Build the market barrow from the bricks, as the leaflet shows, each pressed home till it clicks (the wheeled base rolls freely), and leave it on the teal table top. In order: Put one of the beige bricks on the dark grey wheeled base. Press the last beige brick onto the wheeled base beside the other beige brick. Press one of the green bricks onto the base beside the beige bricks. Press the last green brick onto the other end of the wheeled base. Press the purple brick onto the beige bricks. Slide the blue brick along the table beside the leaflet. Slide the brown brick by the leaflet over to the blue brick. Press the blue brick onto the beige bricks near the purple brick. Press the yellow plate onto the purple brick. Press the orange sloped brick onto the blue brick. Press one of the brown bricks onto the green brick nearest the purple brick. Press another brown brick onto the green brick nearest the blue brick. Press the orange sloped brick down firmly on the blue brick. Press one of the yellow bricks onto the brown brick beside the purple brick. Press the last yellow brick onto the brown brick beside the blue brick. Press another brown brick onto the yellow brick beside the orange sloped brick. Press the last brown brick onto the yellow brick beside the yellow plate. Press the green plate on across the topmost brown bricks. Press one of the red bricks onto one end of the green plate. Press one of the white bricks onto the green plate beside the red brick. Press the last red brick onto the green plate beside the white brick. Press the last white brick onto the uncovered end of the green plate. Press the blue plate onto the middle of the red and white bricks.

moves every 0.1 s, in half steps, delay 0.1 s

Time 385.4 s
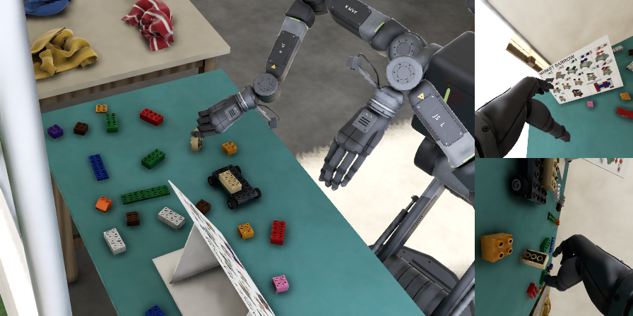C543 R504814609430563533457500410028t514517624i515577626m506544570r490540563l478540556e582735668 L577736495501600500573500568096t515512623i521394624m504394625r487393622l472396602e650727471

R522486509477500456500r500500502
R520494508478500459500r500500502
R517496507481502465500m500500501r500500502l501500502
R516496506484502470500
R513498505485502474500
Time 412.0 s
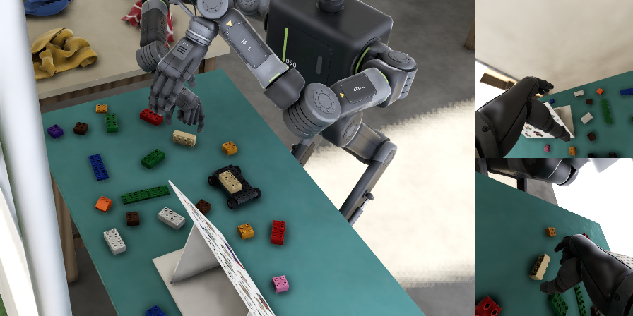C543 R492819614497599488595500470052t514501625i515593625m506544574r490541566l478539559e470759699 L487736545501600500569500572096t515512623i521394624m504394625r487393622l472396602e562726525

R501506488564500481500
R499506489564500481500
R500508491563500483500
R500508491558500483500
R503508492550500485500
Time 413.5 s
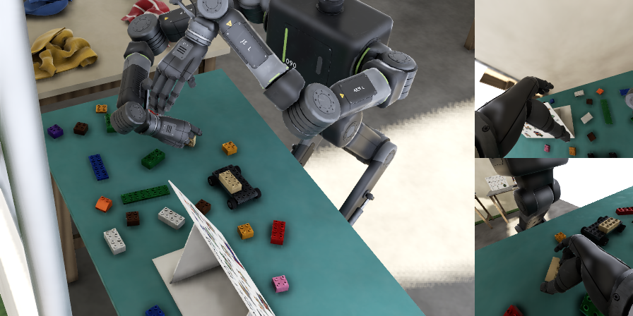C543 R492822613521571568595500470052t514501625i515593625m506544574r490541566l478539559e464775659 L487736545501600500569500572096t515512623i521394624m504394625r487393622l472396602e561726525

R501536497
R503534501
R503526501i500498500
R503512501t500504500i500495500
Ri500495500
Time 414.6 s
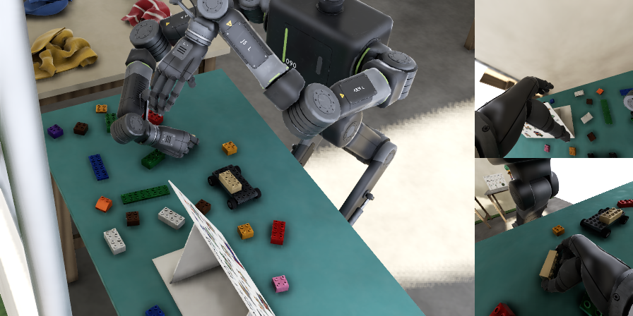C543 R492831612522571567595500469042t514507625i515583625m506544574r490541566l478539559e466778657 L487736545501600500569500572096t515512623i521394624m504394625r487393622l472396602e561726525

Rt501514499i501486499m500500497r500500497l501500498
Rt501522498i502479497
R503484501i502479497m500500497r500500497l501500497
R503466501498500501500t501523497i502477496m500500497r500500497
R504452503483500506500m500500497l501500498
R505446506461500512500m500500497r500500497l501500498
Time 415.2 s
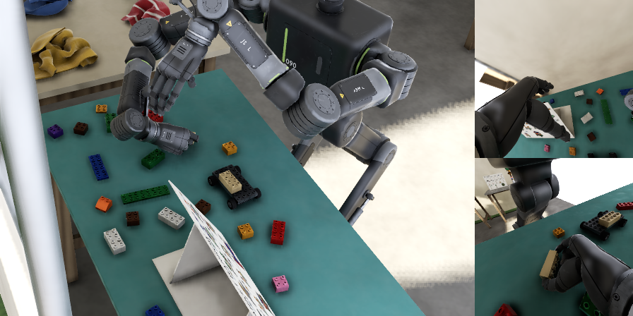C543 R492827612521572566595500469039t515509624i515582625m506544570r490540561l479539556e465777658 L487736545501600500569499572096t515512623i521394624m504394625r487393622l472396602e561726525

R505458511446500517500
R506478513441500520500m500500497r500501497l500500498
R506494513436500519500e506462601
R506502513434500520500m500500497r500501498l500501498e515460606
R506506513434500520500e523454609
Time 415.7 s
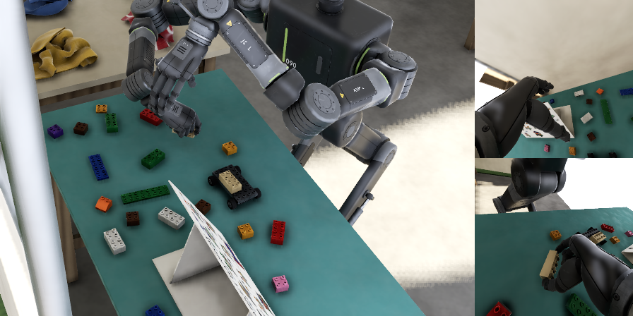C543 R492821613508596525595500469039t515509624i515582625m506544565r490541558l479539553e464769678 L487736545501600500569500572096t515512623i521394624m504394625r487393622l472396602e561726525

R506508513434500520500m500501498r499501498
R506508513434500520500l500501499
R506510513436500519500
R506512513435500518500
R508514512435500518500
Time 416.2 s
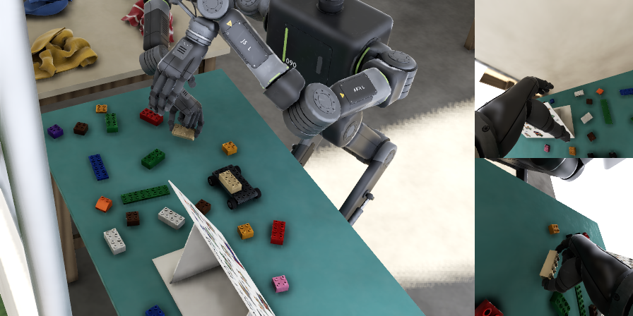C543 R493824614490595470595500470039t515509624i515582625m506545563r490542556l478541551e472756703 L487736545501600500569500572096t515512623i521394624m504394625r487393622l472396602e562726525

R505512511444500518500
R503510507458502514500
R502510504465502510500
R499516503474500510500
R498524501
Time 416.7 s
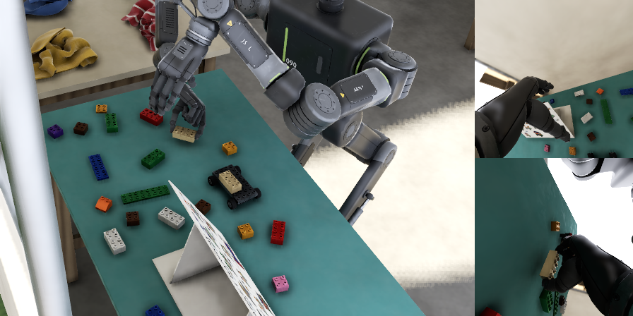C543 R493826615480574435595499469039t515509624i515582625m506545563r490542556l478541551e477744713 L487736545501600500569500572096t515512623i521394624m504394625r487393622l472396602e562726525

R502526499
R504520498
R502512499
R502506499
hold
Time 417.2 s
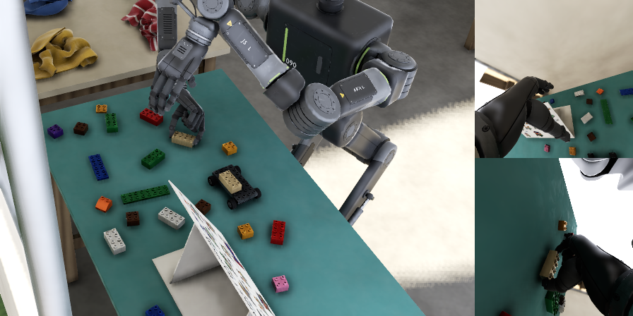C543 R493831615478571433595500469039t515509624i515582625m506545563r490542556l478541551e477746712 L487736545501600500569500572096t515512623i521394624m504394625r487393622l472396602e562726525

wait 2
Rt500511499i501488499
R503498501t501500500i500500501
Rt500499500i500501500
Rt500499500i500501500
Rt500498500i500501499
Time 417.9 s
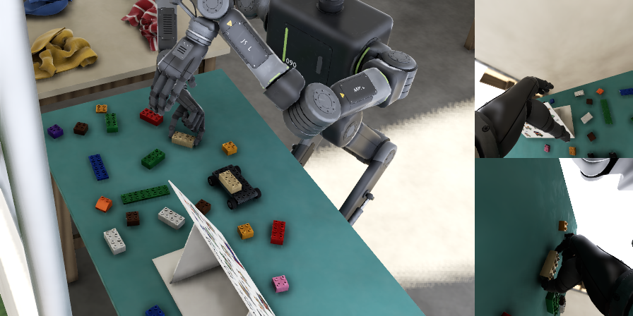C543 R493832615478571433595500469042t515507624i514583626m506545563r490542556l478541551e477747712 L487736545501600500569500572096t515512623i521394624m504394625r487393622l472396602e562726525

Rt500498500i500502500
R502496499t500492500i500510500m500499504r500500503l500499502
R502492499m500498507r500499504l500498505
R502478499t500496500m500498507r500498507
R502464499i501502500m500500506
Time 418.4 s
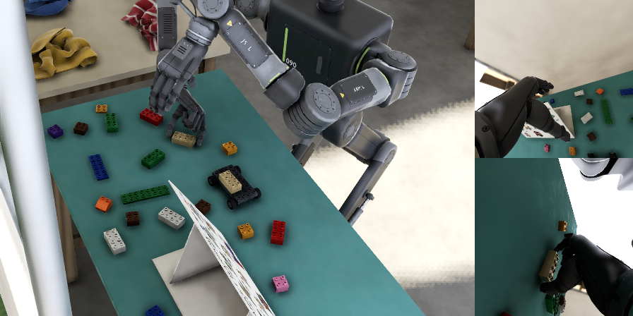C543 R493831615478571433595500469054t514499624i514593625m506543568r490541560l478539555e477746712 L487736545501600500569500572096t515512623i521394624m504394625r487393622l472396602e562726525

R502454499m500501504r500500504l501500502
R501456497r500500502
R501470497r500500502l501500502
Rm500500501r500500502
Rl500500502
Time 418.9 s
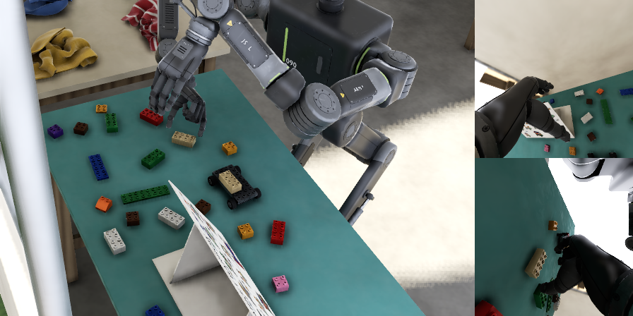C543 R493822615478571433595500469055t514499624i515594625m506544573r490540565l479539558e478740714 L487736545501600500569500572096t515512623i521394624m504394625r487393622l472396602e562726525

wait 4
R501498497
hold
hold
hold
Ri500501500m500500501
Rt501497500i502504500m499501511
Rt501493500i505508500m498514535
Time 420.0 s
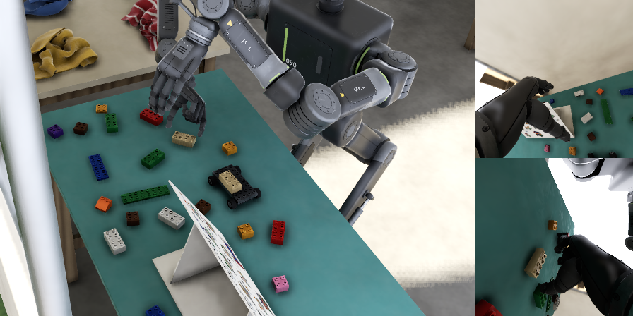C543 R493822615478571433595500469055t514499624i515594625m506544574r490540566l478539560e478740714 L487736545501600500569500572096t515512623i521394624m504394625r487393622l472396602e562726525

Rt500490499i506508499m499537546
Rt500492499i506507499m501557536
Rm502541516
Rm502526502
Rm500511499
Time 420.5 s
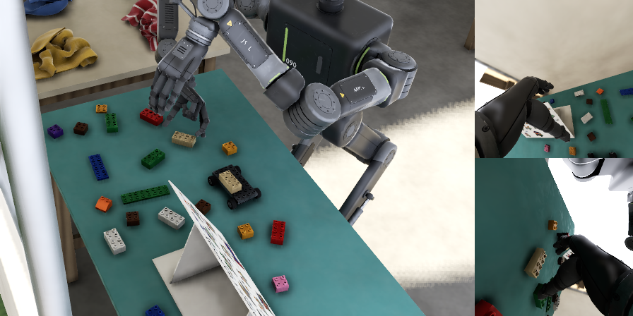C543 R493822615478571433595500469096t515488623i523603625m506595626r490540566l478539560e478740714 L487736545501600500569500572096t515512623i521394624m504394625r487393622l472396602e562726525

Rm500507499
hold
hold
R503494496512500497500t500509502i500494501m500495500
R504490494526500490500i500489501m500489500
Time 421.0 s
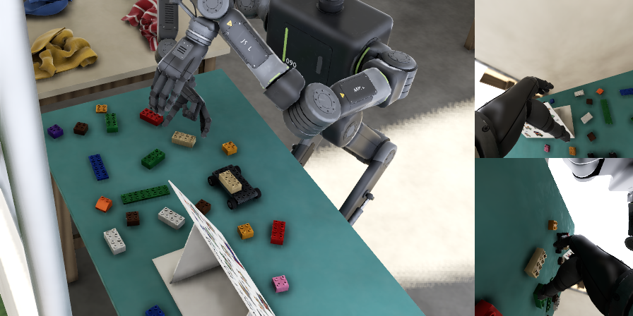C543 R493822615478571433595500469096t515488623i523604625m506606625r490540566l478539560e478740714 L487736545501600500569500572096t515512623i521394624m504394625r487393622l472396602e562726525

R502488490540500487500t500508501m500488500
R497490490549500486500t500504500m500495500
R496490491554502483500t500503500m500497500
R496490491554502483500t500501500i500502500m500500499
R497488490553502486500t500506501i500498500m500496500r500500499l501500499e470566441
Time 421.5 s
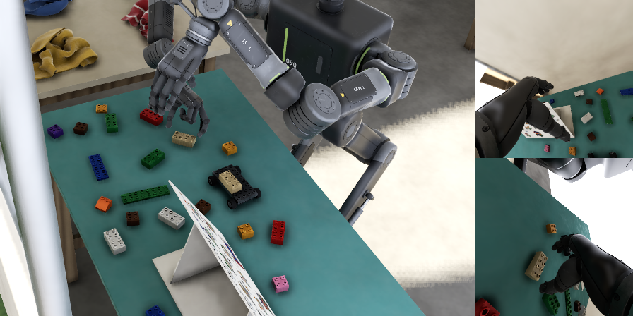C543 R493821614489593464595499470080t515499625i523593626m506594625r490540566l478539560e475749709 L487736545501600500569500572096t515512623i521394624m504394625r487393622l472396602e562726525

R499490489549500486500t500500499i500500499m500499500r501500500l501500500
R500492491540500487500t500503500i500499500m500497500r500500499
R502494495532500489500t500516500i500494501m500492500r500500498l500500498
R502494499520500495500t500499500i501500500m500501500r499500500l500500501
Rt500495499r500500501l500500501
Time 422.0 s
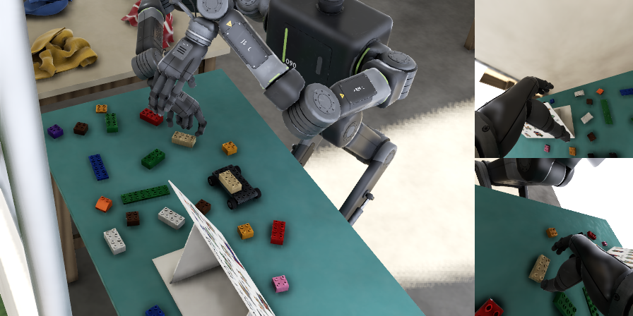C543 R492820613500600498595500469064t515509625i523590626m506588625r490540565l479539558e469763695 L487736545501600500569500572096t515512623i521394624m504394625r487393622l472396602e562726525

Ri500503499l500500501
hold
hold
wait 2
R504500500
hold
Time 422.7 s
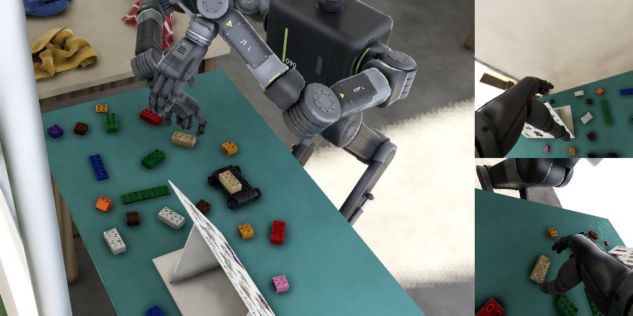C543 R492820614500600500595500469077t515501624i524592625m506593625r490540566l479539560e468764694 L487736545501600500569500572096t515512623i521394624m504394625r487393622l472396602e562726525

hold
hold
R501512502
R499528503
R500540504502502499500
R501540502
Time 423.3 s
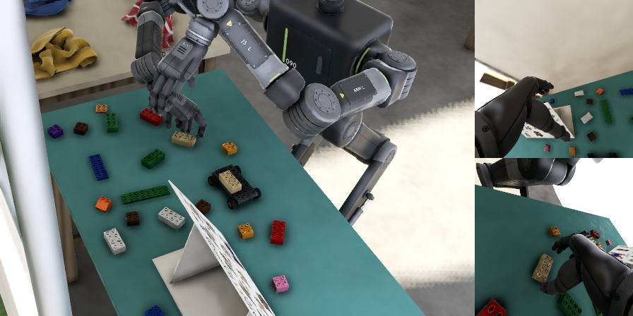C543 R492823614500600500595500469077t515501624i524592625m506593625r490540566l479539560e468765694 L487736545501600500569500572096t515512623i521394624m504394625r487393622l472396602e562726525

R503532501
R503522501
R503510501
hold
R502498499
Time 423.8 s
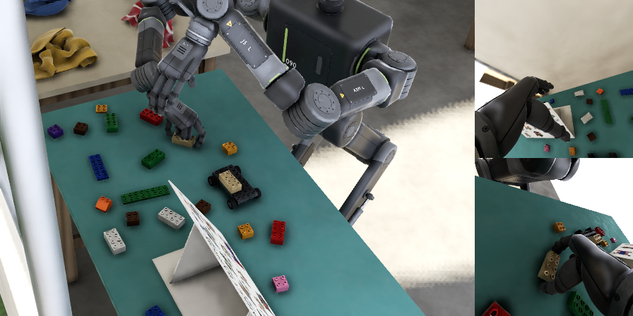C543 R492830614500600500595500469077t515501624i524592625m506593625r490540566l479539560e469767693 L487736545501600500569500572096t515512623i521394624m504394625r487393622l472396602e562726525

Rt500504500i500497500m500497500
Rt500507500i500494500m500495500
Rm500495500
Rt500506500i500494500m500495500
Rt500505500i500494500m500495500
Rt500505500i500495500m500495500
Rt500500501i501500500m500495500
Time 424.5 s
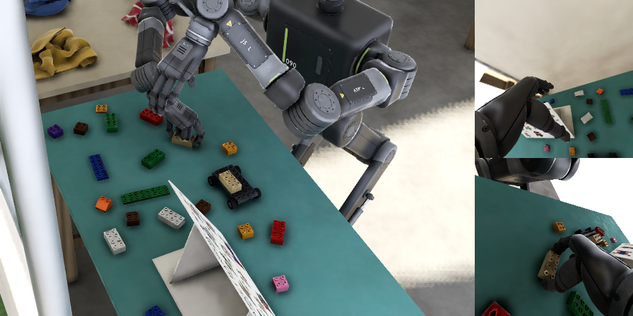C543 R492830614500600500595500469062t515508624i524585625m506586625r490540566l479539560e469767693 L487736545501600500569500572096t515512623i521394624m504394625r487393622l472396602e562726525

Rt500505500i500498500m500498500
Rt501516499i499493500m500495499r500500498l500500498
Rt501526496i499489499m500491498r500500497l501500497
R502496499t501526496i499487499m500489498r500500497
R505478497t501526496i499486499m500487498r500500497l501501497
R511458490498504501500i499485499r500500497
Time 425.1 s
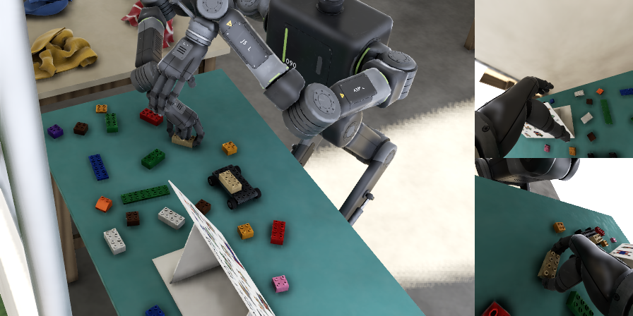C543 R492830614500600500595500469058t515511624i524584625m506584625r490540563l479539557e469767693 L487736545501600500569500572096t515512623i521394624m504394625r487393622l472396602e562726525

R534446468498514501500t502526496r500500497l500500498
R557444444500526500500r500500497l500500498
R573452425500532500500
R577460419500534500500r500501497l500501498
R578468418500536500500e490534427
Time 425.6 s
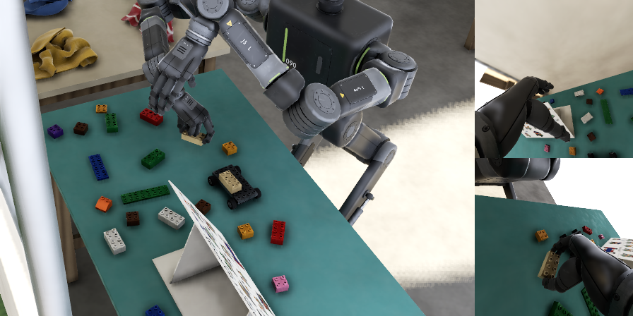C543 R501819604500600500589500455058t515510624i524583626m507584625r490540559l479540554e467769688 L487736545501600500569500572096t515512623i521394624m504394625r487393622l472396602e562726525

R579470420500538500500
R581474419500538500500r499501499l500501499
R581476419499538498500
R576482422497536499500
R570490429500532500500t503526496r500502499
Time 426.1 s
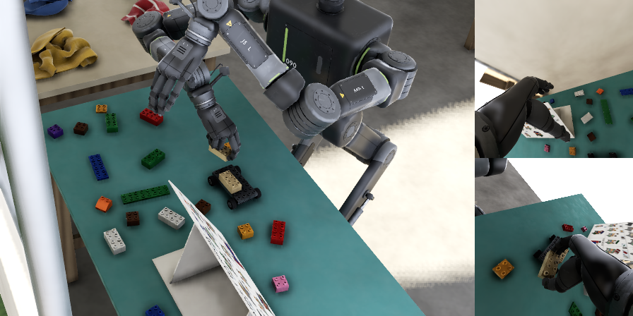C543 R520812584500600500571500429058t515510624i524583626m507584625r490541557l478541552e466779665 L487736545501600500569500572096t515512623i521394624m504394625r487393622l472396602e561726525

R557500444500526500500
R543510460498518501500
R524512480498510501500
hold
hold
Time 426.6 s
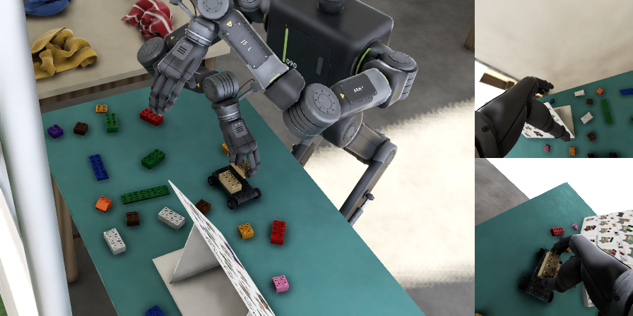C543 R533813571500600500556500417058t516510624i524583626m507583625r490543556l478542551e472787648 L487736545501600500569499572096t515512623i521394624m504394625r487393622l472396602e561726525

hold
hold
R500510496500502500500
R497524495500504500500
R498530496
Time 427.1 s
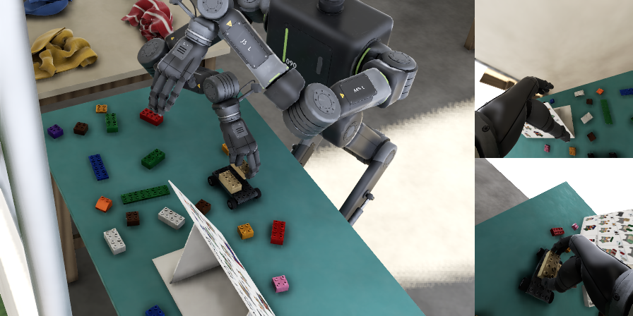C543 R532814571500600500555500416058t516510624i524583626m507583625r490543556l478542551e472788648 L487736545501600500569500572096t515512623i521394624m504394625r487393622l472396602e561726525

R500526500
R502520499
R502512499
R502508499
R502508499
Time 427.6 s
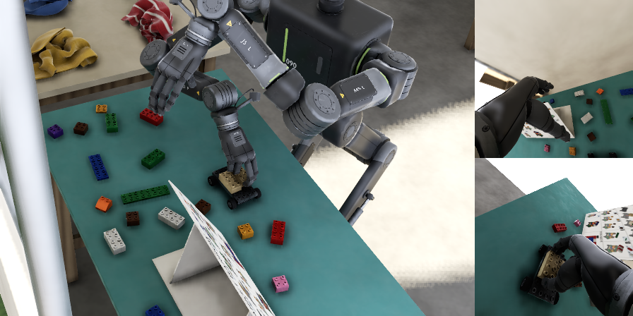C543 R532820570500600500554500416058t516510624i524583626m507583625r490543556l478542551e474790651 L487736545501600500569500572096t515512623i521394624m504394625r487393622l472396602e561726525

R502510499
R502510499
R501512502
R499514503
R500514504
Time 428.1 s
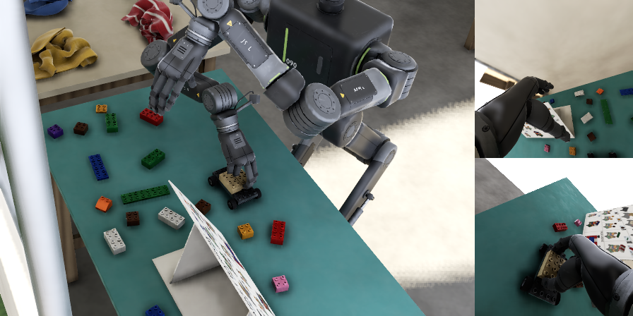C543 R532822570500600499554499416058t516510624i524583626m507583625r490543556l478542551e474791651 L487736545501600500569500572096t515512623i521394624m504394625r487393622l472396602e561726525

Rt501526496i499486499m499488498
hold
hold
R499518503t502537491i499481497m499482496
R499524503t502541490i498479497m499481496
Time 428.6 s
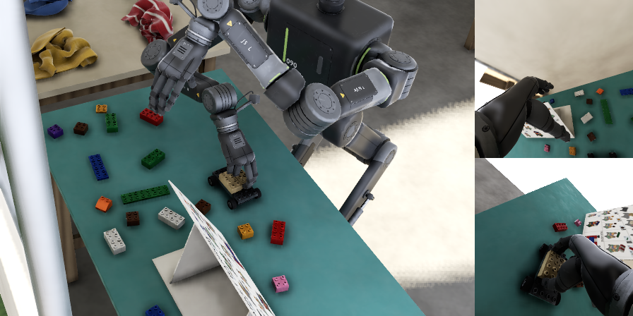C543 R532822570500600499554499416058t515510624i524583625m506583625r490543556l478542551e474791652 L487736545501600500569500572096t515512623i521394624m504394625r487393622l472396602e561726525

R498526505t503541489m500480495
R498528505i498479497
Rt503541489
hold
hold
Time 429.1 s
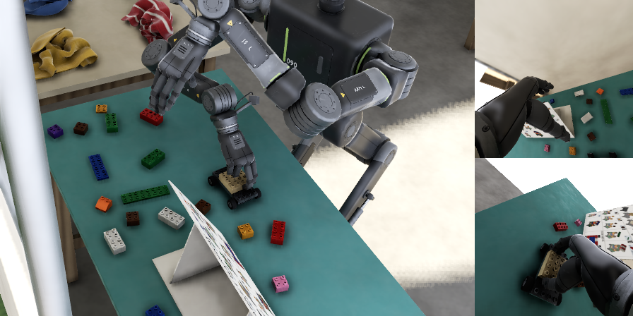C543 R532823570500600499554499416057t515511624i524583625m506583625r490543556l478542551e474791652 L487736545500600500569500572096t515512623i521394624m504394625r487393622l472396602e561726525

R501512502t502532494i499484498m500485497
R503500501t500511499i500494500m500495499
R502500499t500499500i500501500m500501500
R502500499t500499500i500501500m500501500
R503498501t500499500i500502500m500502500
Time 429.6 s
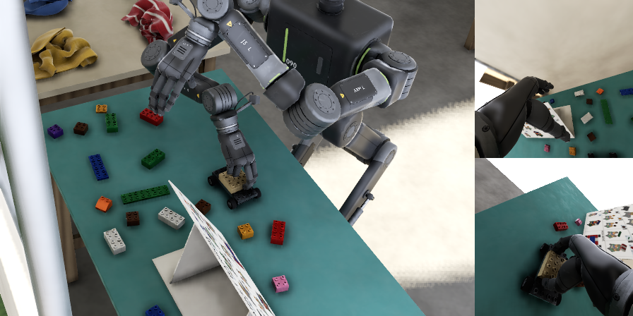C543 R532823570500600500554500416060t515509624i524584625m506584625r490543556l478542551e474791651 L487736545501600500569499572096t515512623i521394624m504394625r487393622l472396602e561726525

R503494501t500499500i500502500m500502500
R503482501t500495500i500505500m500505500r500499501l500499501
R498466501500502500500r500499502l501498502
R479454508500514500500t500493500i500508500m500508500r500498506l501498503
R453450518500528500500t500496500i500504500m500505500r500500504l501499505
